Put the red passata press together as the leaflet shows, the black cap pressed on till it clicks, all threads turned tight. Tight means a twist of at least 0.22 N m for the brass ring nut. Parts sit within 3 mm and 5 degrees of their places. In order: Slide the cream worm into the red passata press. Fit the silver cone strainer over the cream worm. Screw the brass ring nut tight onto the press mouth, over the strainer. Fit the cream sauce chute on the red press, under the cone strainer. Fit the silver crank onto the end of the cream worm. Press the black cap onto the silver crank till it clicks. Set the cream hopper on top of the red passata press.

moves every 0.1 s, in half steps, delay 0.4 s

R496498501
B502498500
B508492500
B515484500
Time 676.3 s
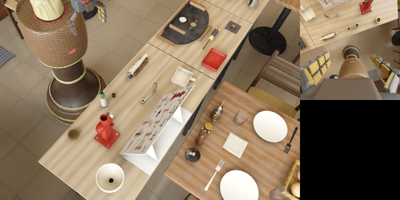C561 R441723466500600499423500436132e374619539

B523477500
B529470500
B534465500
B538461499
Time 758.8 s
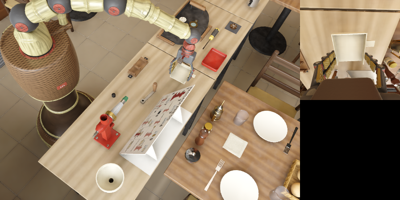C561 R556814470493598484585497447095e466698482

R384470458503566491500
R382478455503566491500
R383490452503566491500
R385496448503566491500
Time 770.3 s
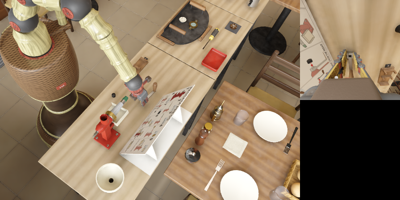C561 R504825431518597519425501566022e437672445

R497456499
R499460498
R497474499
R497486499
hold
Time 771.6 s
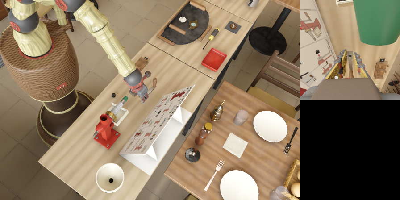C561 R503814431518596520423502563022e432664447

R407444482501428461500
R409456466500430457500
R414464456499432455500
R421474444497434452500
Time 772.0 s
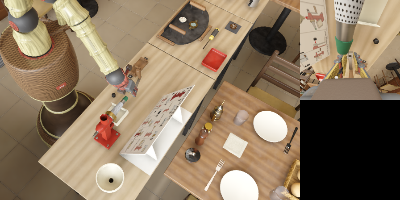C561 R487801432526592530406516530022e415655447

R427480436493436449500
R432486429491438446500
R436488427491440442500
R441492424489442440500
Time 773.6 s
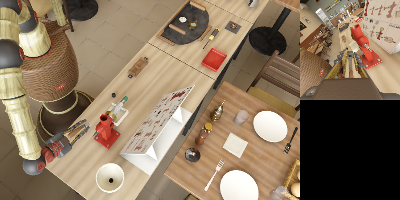C561 R435788371551539576566540436022e381692396

R537496502
R523496506499500498500
R514498503
R508498502
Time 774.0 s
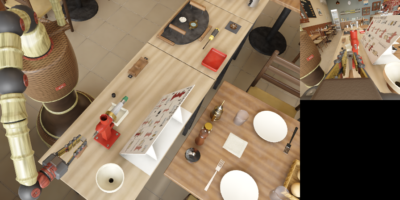C561 R436789354553526581583505444022e381712385

hold
R502496503
R502494503
hold
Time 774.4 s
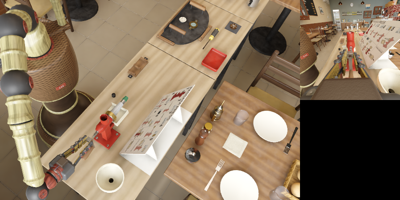C561 R441789354553525581584500445022e384715385

R501496504
hold
hold
hold
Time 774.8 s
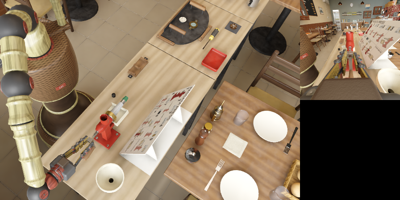C561 R442789354553525581584500445022e385715385

hold
hold
R503496505
hold
R502494506
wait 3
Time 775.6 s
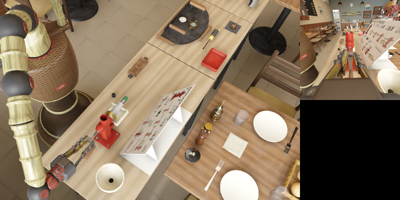C561 R443789354553525581584500445022e385715385

R501496504497500495500
R501496504492500488500
R499496506488502482500
R498496508485502477500
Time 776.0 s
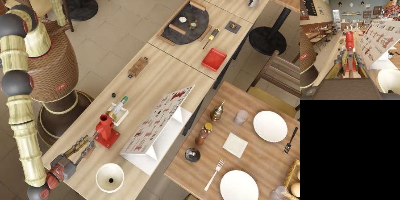C561 R443788354553525581584500445022e385714385

R498496508481502474500
R500496507482502476500
R502494506484502479500
R502496506487500484500
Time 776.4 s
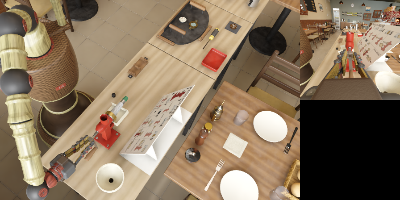C561 R443789355556525579583488445022e384713386

R503494508
R504496509499500498500
R505496511
R506496513
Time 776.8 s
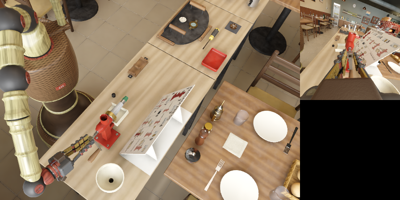C561 R443788355562525575578467447022e382711388

R506496513
R506496513
R506496513
R506496513
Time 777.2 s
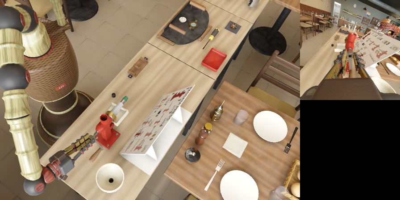C561 R444788357562524575577465447022e382710389

R505496511
R505496511499500498500
R506496513
R509496518
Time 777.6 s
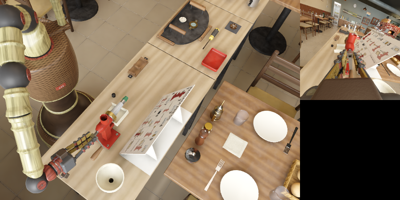C561 R445788359562524575577465447022e383709390

R502496506500500500500
R499496503
hold
hold
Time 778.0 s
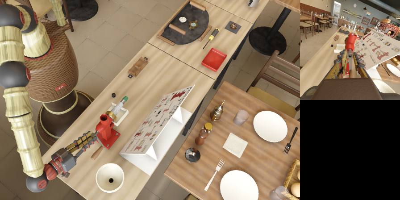C561 R445788359562525574577464447022e383708391

hold
hold
R498496501
R496496498
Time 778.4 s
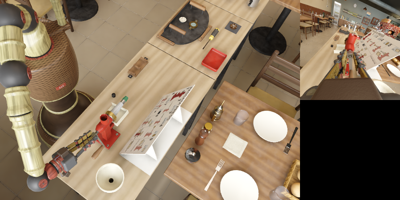C561 R446788360562525575577464448022e383708391

hold
hold
hold
R501496504499500498500
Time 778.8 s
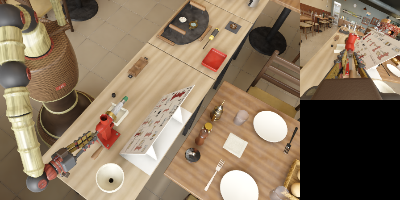C561 R445788359562525574577464447022e383708390

R501496504496500493500
R499494503492500488500
R499494503491500487500
R499496503491500487500
R502498506
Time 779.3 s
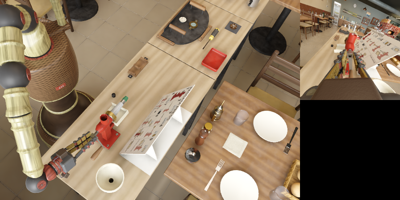C561 R445788359562524574577464448022e383709390

R504496509
R506496513
R506496513
R506496513
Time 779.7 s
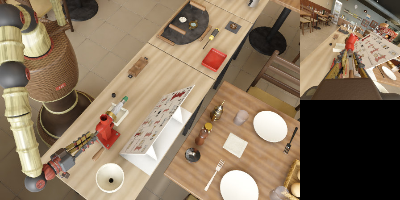C561 R445788359564523573573454450022e382709391

R505496511
R505496511499500498500
R505496511
R505494511
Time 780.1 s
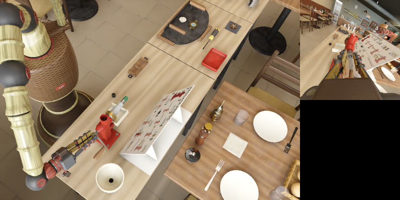C561 R446788360564523573573453450022e382708391

R504494509
R503496508
hold
hold
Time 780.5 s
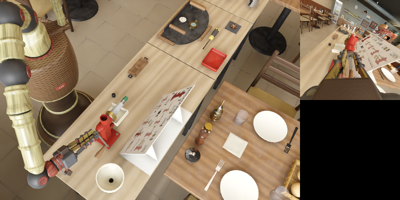C561 R447788362565523573573453450022e383707392

hold
R503494505504500507500
R503494505512500514500
R503496505517500522500
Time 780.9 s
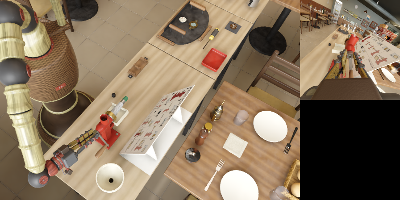C561 R447788363565523573573453450022e383706393

R502496503520500527500
R502496503521498529500
R502494503521500529500
R502494503520500530500
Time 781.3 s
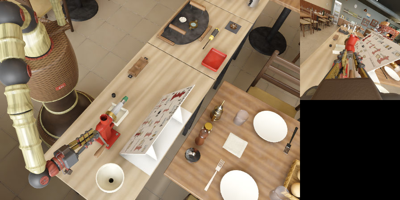C561 R447788363563524574576461448022e384706392

R502494503519500528500
R502496503515500523500
R501496502512500518500
R499496503503500508500
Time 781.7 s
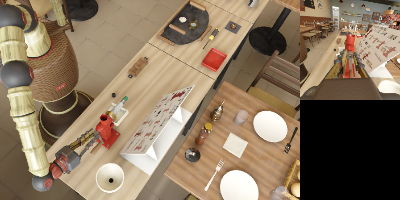C561 R448788362557525578582487444022e386707390

R501496504498500497500
R498494504495500492500
R498496504495500492500
R501496504
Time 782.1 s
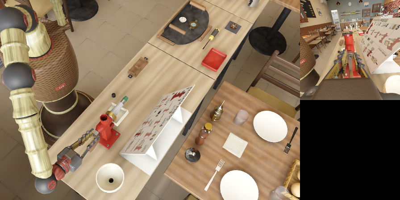C561 R448788362553526581583506444022e388708389

R501496504499500498500
hold
hold
R499496503500500500520
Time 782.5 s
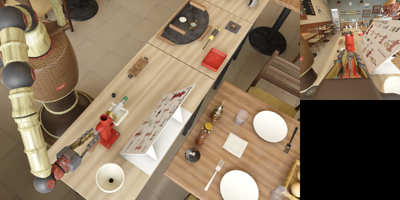C561 R448788362554526580583500444022e387707389

hold
hold
hold
hold
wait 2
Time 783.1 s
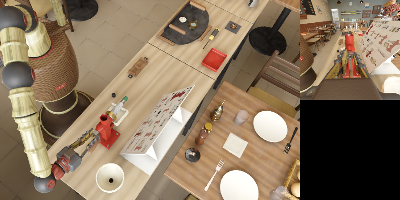C561 R448788362554526580583500444022e387707389

hold
hold
R501496504
hold
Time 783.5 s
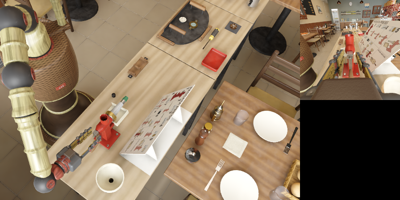C561 R448788362554526580583500444042e387707389

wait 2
R493494493
R485492481
R479490471
R474486471498500501504
R477476494493500504500
R478466521490502507500
R480454546487502509500
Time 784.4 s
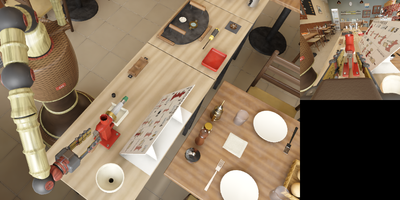C561 R446788360554526580583500444042e386708388

R481452563484500513500
R488456573480500518500
R490464580479500519500
R499476589476500518500
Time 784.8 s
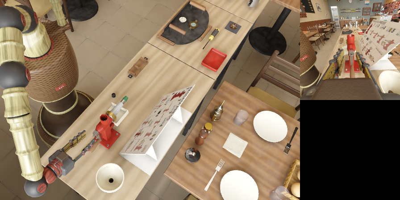C561 R441784358554531578582500443042e383703389

R507490595474500519500
R517508599474500522500
R523522602470502524500
R530532600470502524500
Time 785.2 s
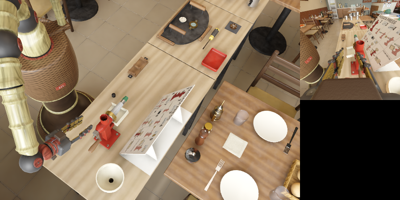C561 R438775373551547572581501442046e382680405

R533538598470502524500
R534544592470502524500
R535546590469504522500
R535550587471504521500
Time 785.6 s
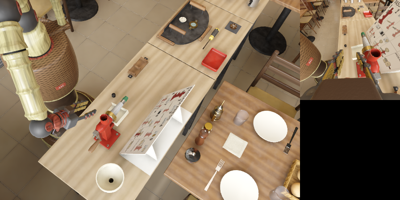C561 R441777394543568559580501440046e383662428

R532552586473504520500
R532552582476502518500
R530554576477502515500
R525552560482502512500
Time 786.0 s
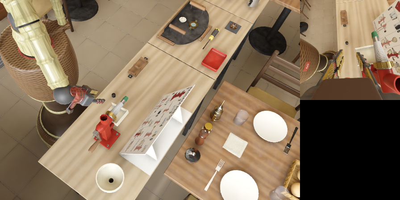C561 R450787414530586541578502438046e386654448

R517544544487502509500
R508534523493502504500
R501522509
R498512501
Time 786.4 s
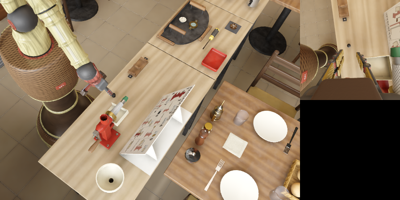C561 R458799432518596522577500436046e392653459

R497504499
R498500501500500500500
hold
hold
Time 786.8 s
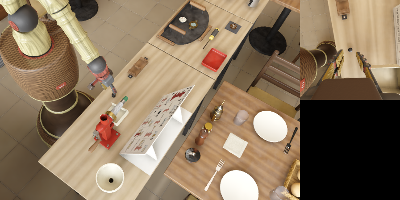C561 R461808438513598516576500435046e398656460

hold
hold
hold
R494496499
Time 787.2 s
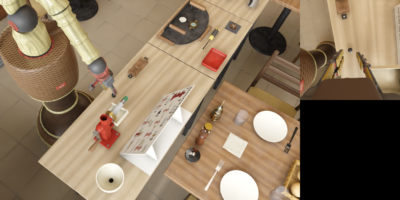C561 R461809438513598516576500435046e399657460

R493498497
R493498497
hold
R497496499
hold
R498498501
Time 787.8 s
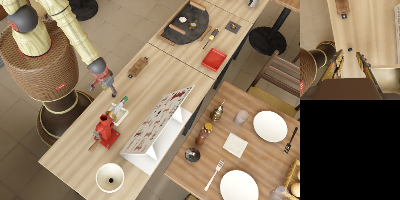C561 R460809438513598516576500435046e399657460

R498506501
R499518503
R503536505499500498500
R505550508
R505550508
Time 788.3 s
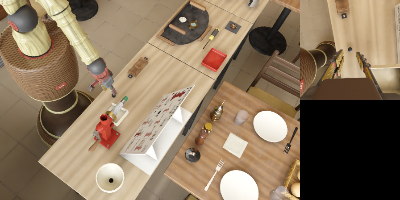C561 R460809438513598516576500435046e399657460

R503542508
R502528506
R501518504
R499508503
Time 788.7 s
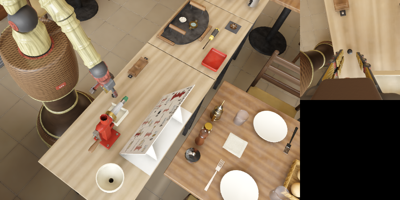C561 R462818439514598515576500435046e403662458

hold
R497496499
R497496499500500500463
hold
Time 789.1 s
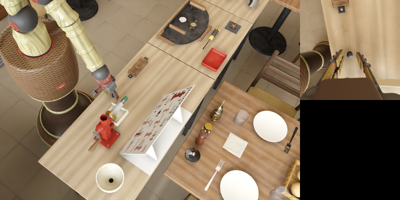C561 R463825440514598515576499435046e407667456

hold
hold
hold
hold
hold
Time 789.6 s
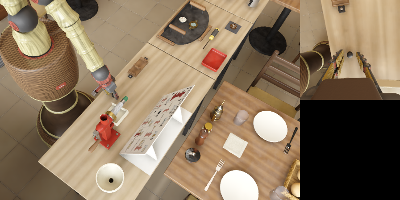C561 R463825440514598515576499435044e407667456

hold
R497494499
R497488499
R498480501
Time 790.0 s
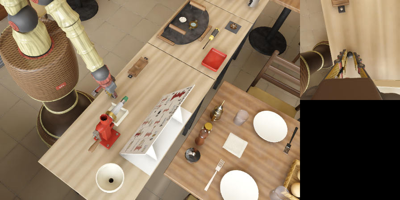C561 R463825440514598515576499435021e407667456

R497468502
R496460501
R497464499
R497476499
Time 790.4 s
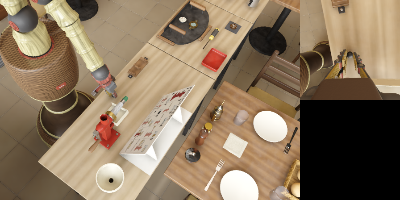C561 R463824440514598515576499435020e407667456

R500486500
hold
hold
hold
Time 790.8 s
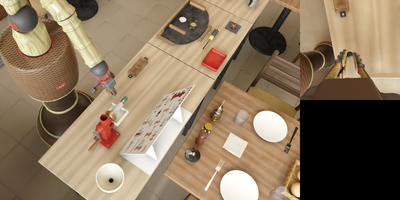C561 R463817440514598515576499435020e404662458

R492488495502504499500
R488478486505508497500
R474470464513522494500
R458466439523538492500
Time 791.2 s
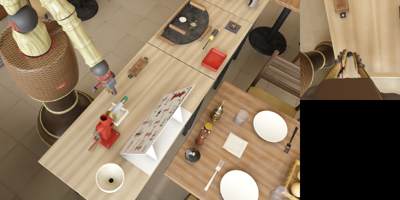C561 R463816440514598515576500435020e403661459

R444466417535550491500
R440464405543558493500
R442466404550562496500
R445466409554562498500
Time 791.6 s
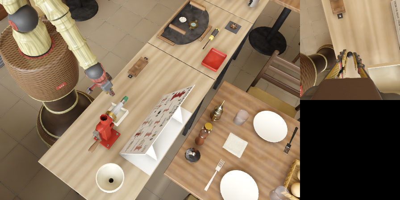C561 R459812435519596520568502426020e399660457

R448468412557558503500
R450468413561554506500
R454468411565550508500
R458468410567546511500
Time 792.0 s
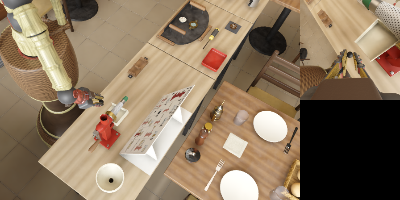C561 R447805414537584539531528409020e389662443

R464468409568542513500
R470470410569536515500
R479472409568530516500
R486472406566526517500
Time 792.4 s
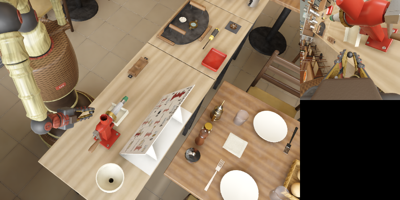C561 R436798395554563556495568427020e382670421

R498472408564522518500
R510476410563516516500
R527484425555512514500
R545498456545508511500
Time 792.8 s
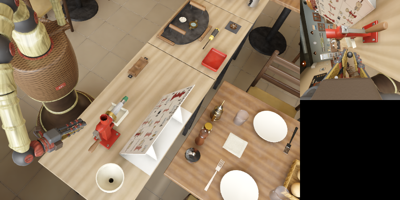C561 R430791374564538566473592473020e375685400

R552504485532506508500
R543506503516504506500
R530504509
R518504510
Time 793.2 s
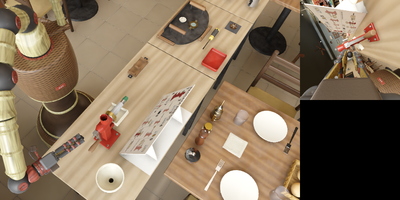C561 R432787355569516571461591517020e374704385

R510502505500500500500
R507500503
hold
Re506522501
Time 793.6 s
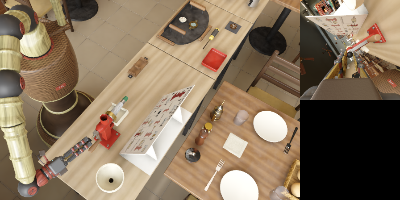C561 R440789354570511571459587527020e378711382

hold
hold
hold
hold
